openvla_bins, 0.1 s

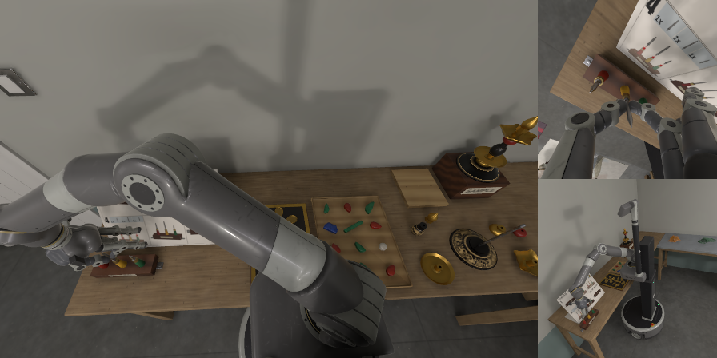R -500 240 697, 6 54 84, 80 -53 28, 0, tips 0 -12 175, 30 102 174, 0 11 177, -30 100 175. Base. Head -6 54. Camera 833, 0 -58 -81

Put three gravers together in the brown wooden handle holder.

128 129 129 128 128 128 0 128 128 128 128 128 128 128 128 128 128 128 128 128 128 128 128 128
